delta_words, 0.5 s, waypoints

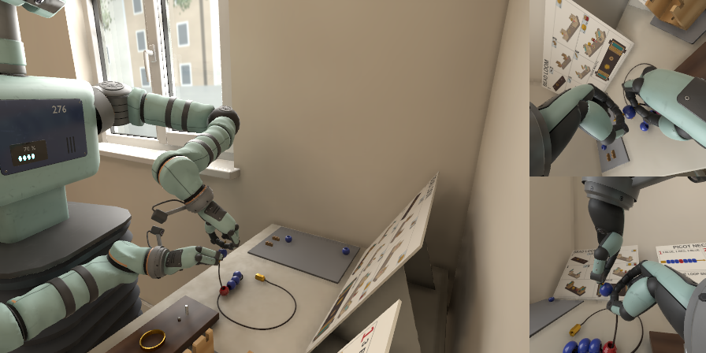R -95 346 563, 82 41 40, 57 -54 -62, 0, tips 15 32 91, 16 43 91, 6 38 52. L -89 329 589, 3 94 35, -94 -10 33, 0, tips 15 -32 90, 16 -43 92, 5 -37 56. Base. Camera 1242, 0 27 96, 100 0 0

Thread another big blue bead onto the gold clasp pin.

R right 0 open 10t499490499i499511500m500500504 L right 0t501491496i502509494m500499498 B500500500
